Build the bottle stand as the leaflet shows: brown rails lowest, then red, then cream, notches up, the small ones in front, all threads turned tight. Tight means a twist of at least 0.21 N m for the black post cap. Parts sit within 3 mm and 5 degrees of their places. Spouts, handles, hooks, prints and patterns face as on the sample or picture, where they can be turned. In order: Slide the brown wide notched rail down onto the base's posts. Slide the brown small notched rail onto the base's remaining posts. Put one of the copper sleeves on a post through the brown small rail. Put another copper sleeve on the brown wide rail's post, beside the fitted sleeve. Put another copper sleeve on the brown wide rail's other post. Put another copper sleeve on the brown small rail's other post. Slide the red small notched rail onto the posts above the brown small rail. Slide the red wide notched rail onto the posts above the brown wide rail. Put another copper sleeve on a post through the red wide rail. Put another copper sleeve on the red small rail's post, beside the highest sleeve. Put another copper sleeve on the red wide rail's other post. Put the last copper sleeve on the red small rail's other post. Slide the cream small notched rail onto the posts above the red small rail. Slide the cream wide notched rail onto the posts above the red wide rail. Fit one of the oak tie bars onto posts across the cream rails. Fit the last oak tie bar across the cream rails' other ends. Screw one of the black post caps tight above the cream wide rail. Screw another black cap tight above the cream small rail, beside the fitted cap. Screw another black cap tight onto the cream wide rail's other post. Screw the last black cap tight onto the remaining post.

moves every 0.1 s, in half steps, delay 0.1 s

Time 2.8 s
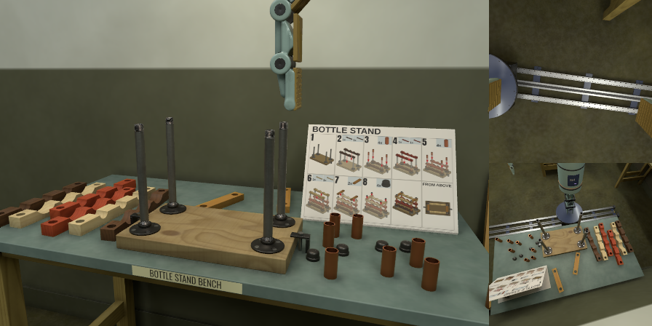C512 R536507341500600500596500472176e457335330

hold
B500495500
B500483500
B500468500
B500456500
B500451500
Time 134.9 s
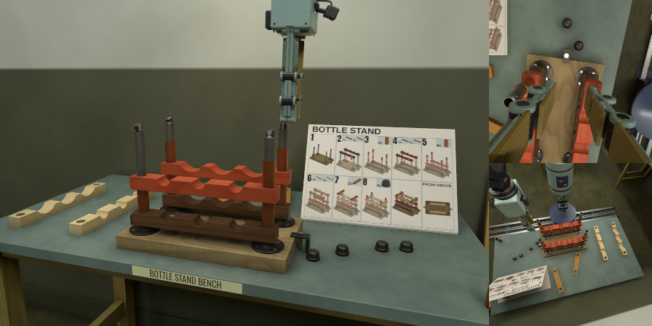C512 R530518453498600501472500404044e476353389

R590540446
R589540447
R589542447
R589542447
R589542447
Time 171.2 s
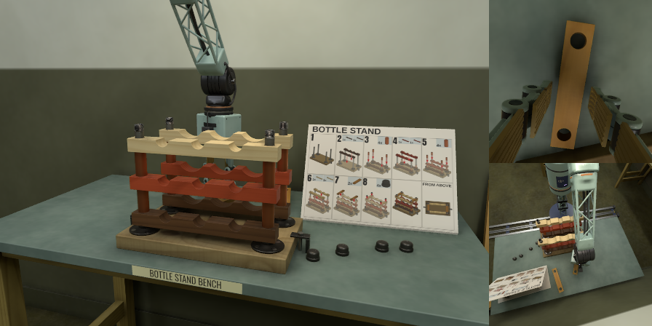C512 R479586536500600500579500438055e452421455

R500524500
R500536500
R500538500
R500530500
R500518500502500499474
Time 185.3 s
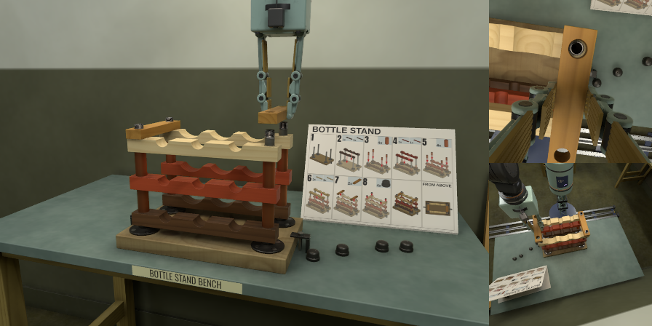C512 R519516465500600500596500472039e467352395

R500502500
R500512500
R500524500
R500524500
R500516500
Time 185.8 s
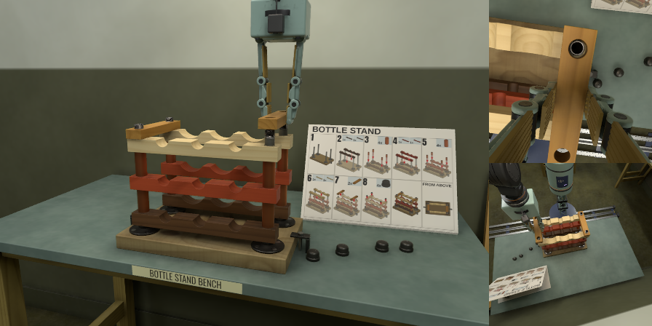C512 R519520465500600500596500472039e468354396

hold
R500502500
hold
hold
R500508500
R500518500
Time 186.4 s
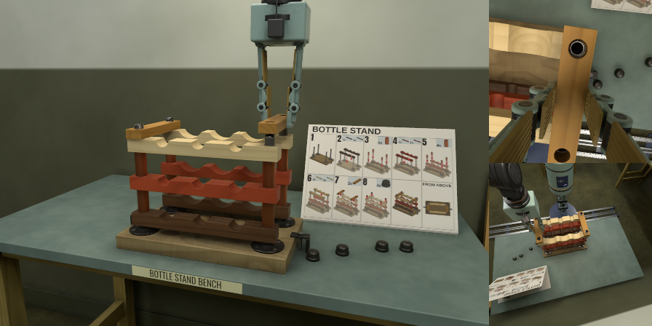C512 R519521465500600500596500472039e468355397

R500528500
R498530501
R498522501
R500512500500500500516
R500504500
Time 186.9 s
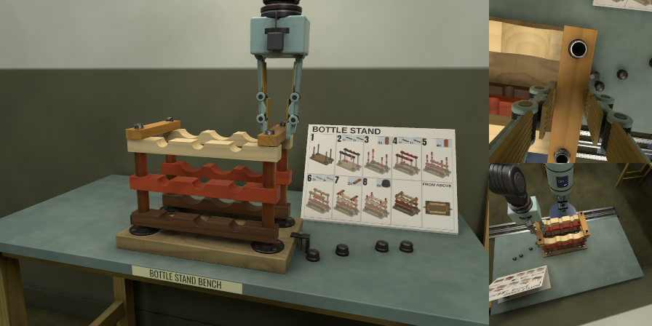C512 R519528465500600500596500472039e470358400

hold
R500502500
hold
hold
hold
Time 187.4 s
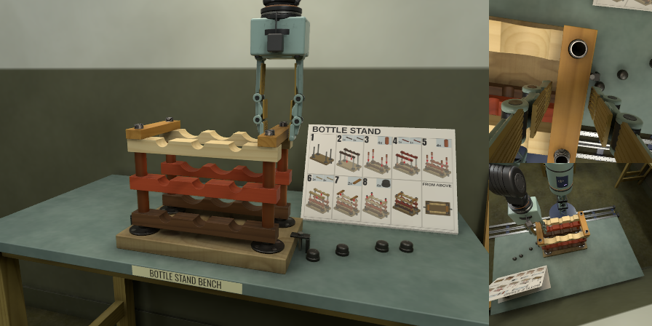C512 R519528465500600500596500472055e471358400

hold
R500486500
R502468499
R509448498
R522440498500496500500
R551448496500490500500
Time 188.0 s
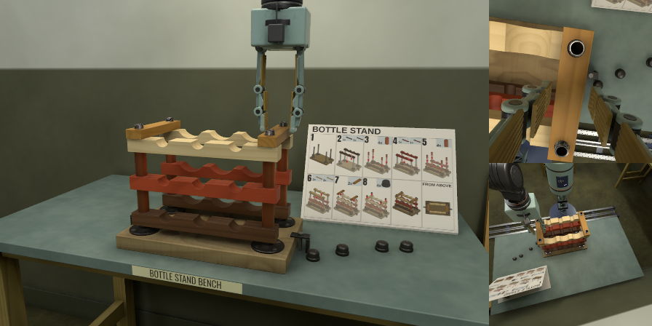C512 R520522465500600500596500472055e469355397

R580466493500486500500
R597498492500480503500
R597526492500474500500
R590554493499468498500
R582572492500466497500
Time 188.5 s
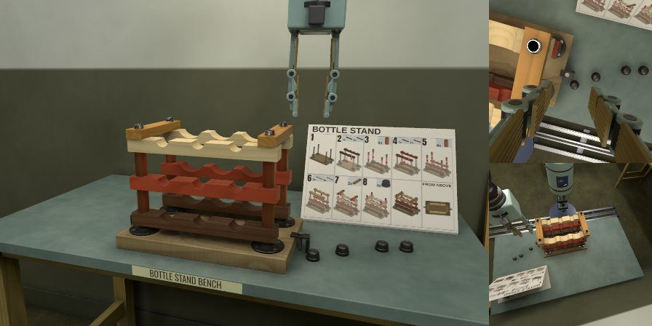C512 R540516464499600500599501488055e479359394

R576586494502464496500
R567592494502462496492
R561594496502462496500
R559596496502462496500
R556598495502462496500
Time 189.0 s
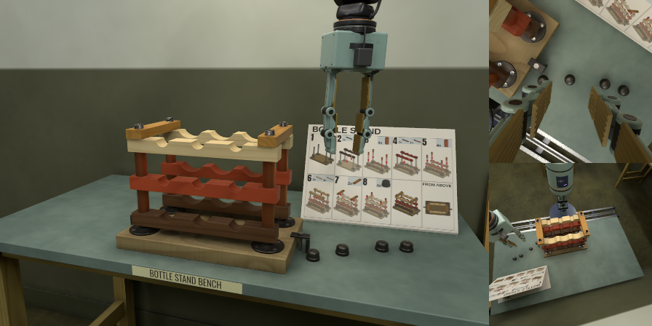C512 R561540462498600499597502525049e499381401

R555600494502464496500
R553602495502464496500
R553600495502464496500
R553598495502464496500
R550596495503468497500
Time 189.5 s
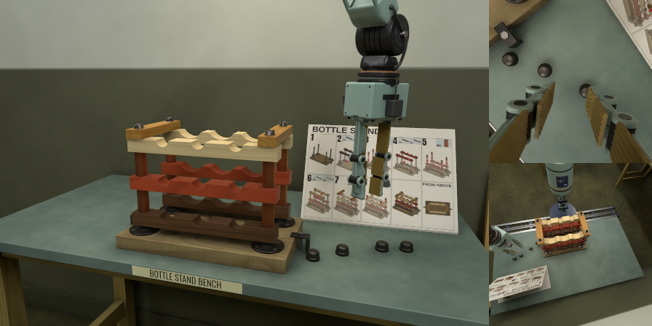C512 R576567461498600499582502557047e513404405

R541586497503476497500
R532572497503486495500
R517552499
R507532499502498496500
R502516499
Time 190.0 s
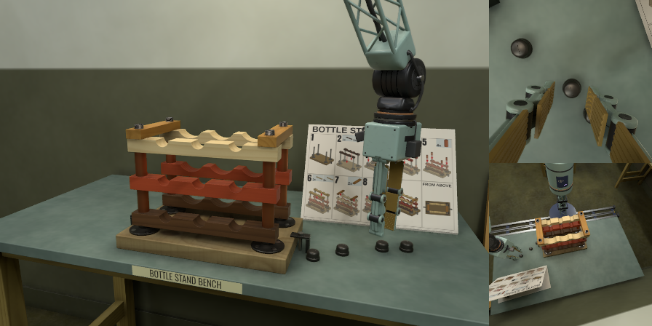C512 R584585460499600499573501569047e520417407

hold
hold
hold
R500512500
R500526500
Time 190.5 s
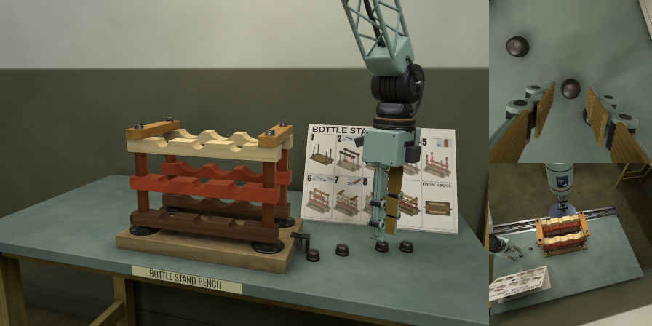C512 R584586460500600500572500569047e520418407

R500540500
R500542500
R500532500
R500522500
hold
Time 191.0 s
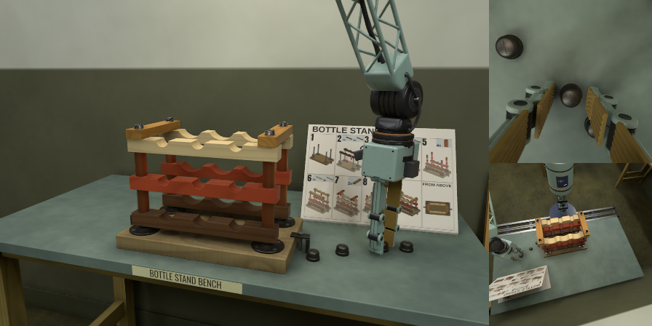C512 R584595460500600500572501569047e522425409

R500510500
R500510500500500500490
R500510500500500500490
R500510500500500500490
R499510498500500500482
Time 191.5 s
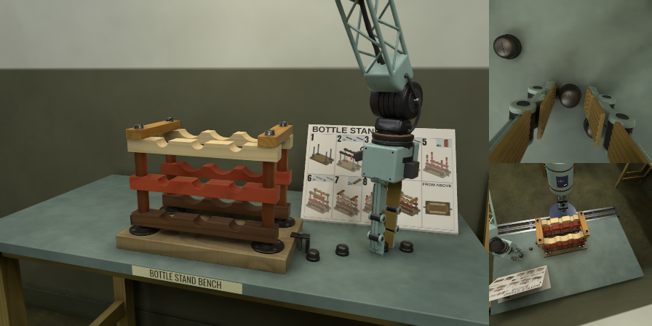C512 R584595460500600500572500569039e522425409

hold
hold
hold
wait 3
R499494498
R499476498
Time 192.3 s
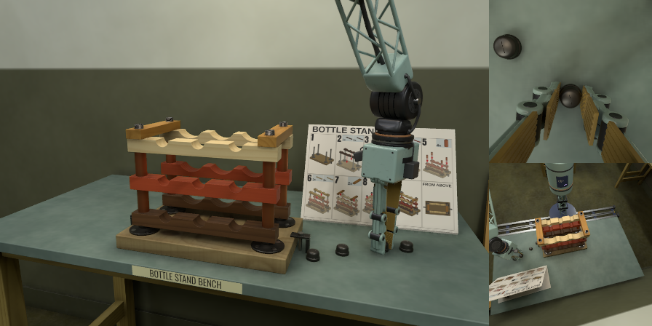C512 R584595460500600500572500569031e522425409

R497448500
R493426504
R479410509498492501500
R463404512498482501500
R456404516498474501500
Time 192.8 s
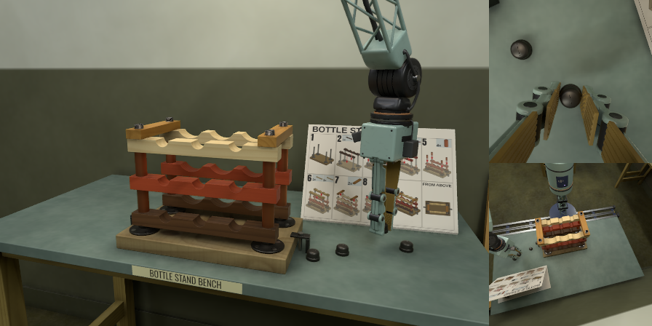C512 R582581461501600501571499571031e518412406

R450406518497466503500
R450408518497462503500
R452410517498464504500
R452412517498464504500
R450414518498462504500
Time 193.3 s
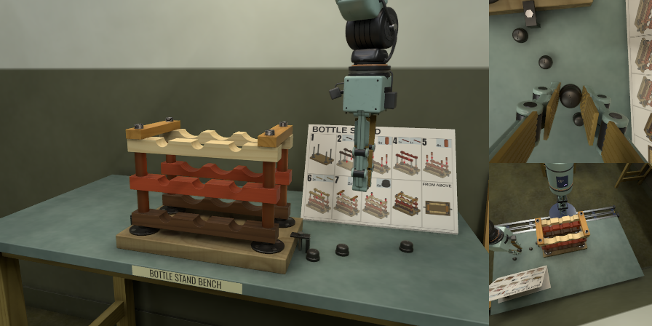C512 R568553466501600501543499590031e502387404

R452416517497462503500
R452418517497462503500
R450422518500462503500
R450424518500462503500
R448428519500462503500
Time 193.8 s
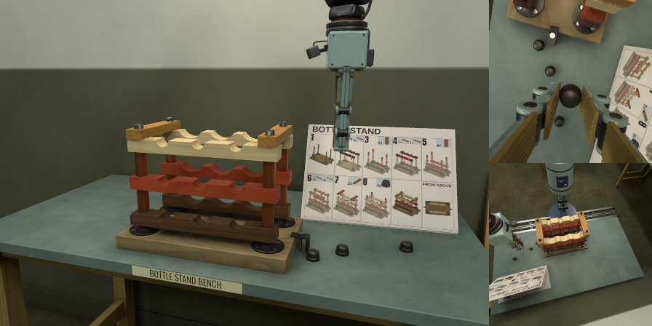C512 R556533470501600500512499599031e491375402

R444434520497462503500
R441444520497462503500
R438452523498464501500
R434470524500464503500
R430486525500464503500
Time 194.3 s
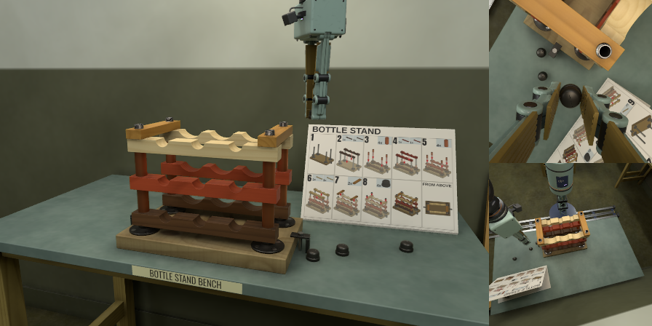C512 R540516475501600500477500597031e478363401

R435502522500468503500
R447510521500476503500
R463512512500484503500
R479512507501492502500
R493506504501496502500
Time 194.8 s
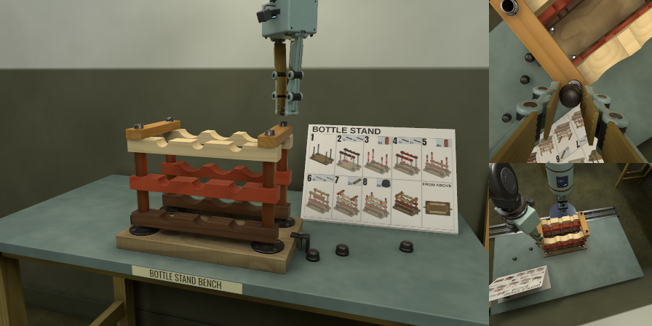C512 R525516481501600499452501588031e470360404

R498502501
hold
hold
hold
hold
R500510500
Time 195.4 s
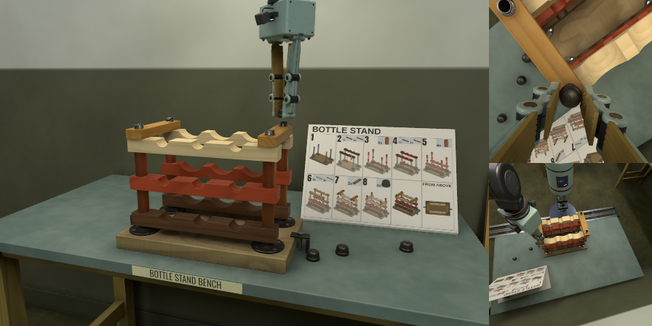C512 R524517481500600500451500587031e470361404

R500520500
R500522500
R500516500500506500500
R500508500500534500500
R500502500500564500500
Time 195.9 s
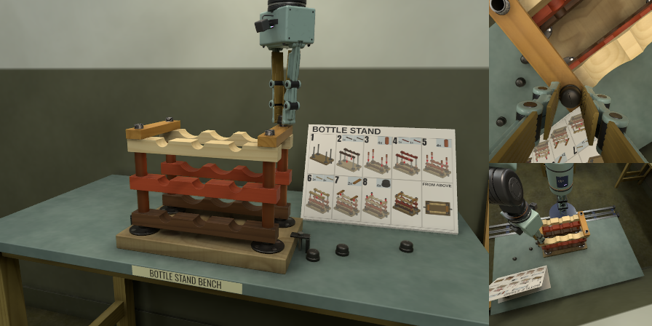C512 R524521481500600500455500589031e471363406

R500502500500580500500
R500502500500582500500
R500502500500580500500
R500502500500580500500
R500502500500580500500
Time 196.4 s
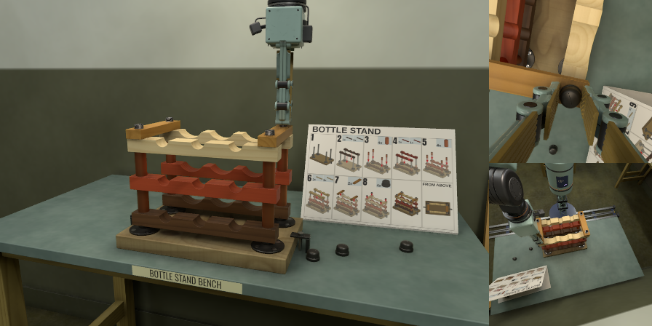C512 R524521481500600500528500596031e471363406

R500502500500580500500
R500502500500582500500
R500502500500582500500
R500502500500580500500
R500502500500580500500
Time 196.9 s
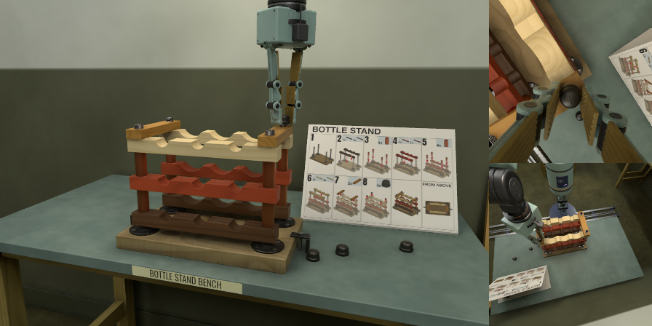C512 R524521481500600500591500542031e471363406

R500502500500580500500
R500502500500580500500
R500502500500580500500
R499502498500580500500
R499502498500582500500
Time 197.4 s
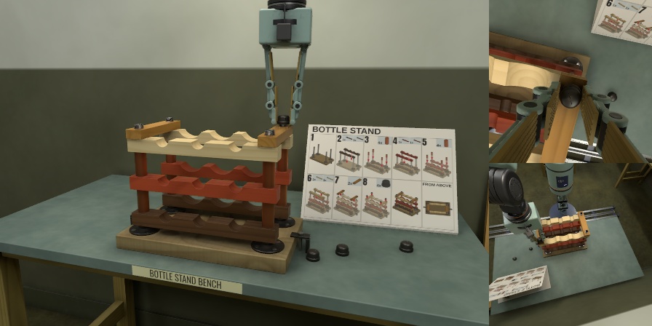C512 R524521481500600500597500475031e471363406

R499502498500582500500
R500502500498580501500
R500502500498580501500
R500502500500580500500
R500502500502580499500
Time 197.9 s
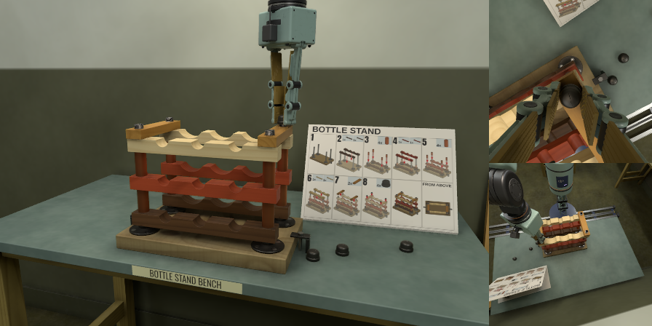C512 R524521481500600499551500414031e471363406

R500502500500580500500
R500502500498580501500
R500502500500580500500
R500500500502582499500
R500500500500582500500
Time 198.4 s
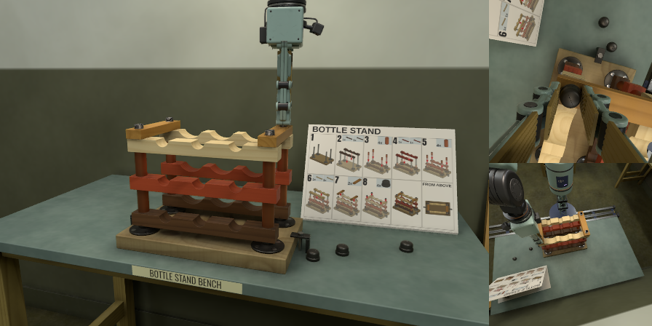C512 R524521481500600500477500403031e471363406

R500500500501580502500
R500500500501580502500
R500500500500580500500
R500500500500580500500
R500500500500580500500
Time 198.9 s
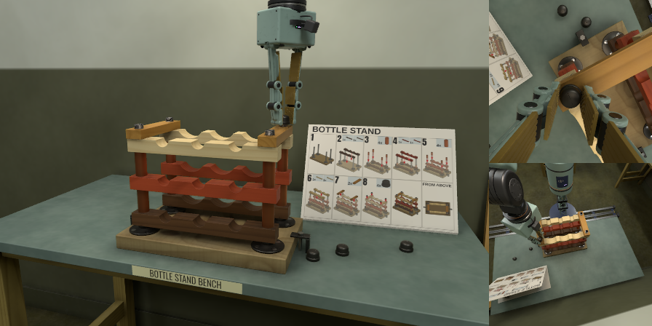C512 R524521481500600500416500446031e471363406

R500500500500582500500
R500500500500580500500
R500500500500580500500
R500500500500580500500
R500500500500558500500
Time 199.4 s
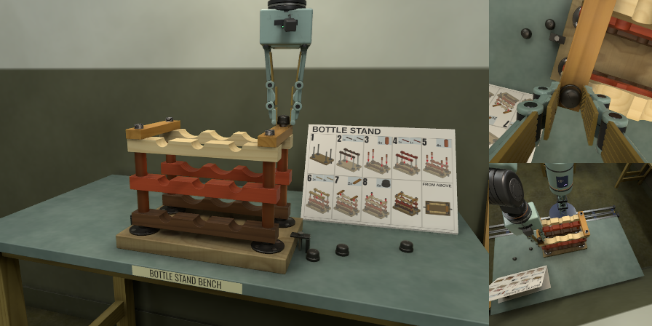C512 R524521481500600500402500520030e471363406

R500500500500526500500
hold
hold
R500500500500500500510
R500500500500500500508
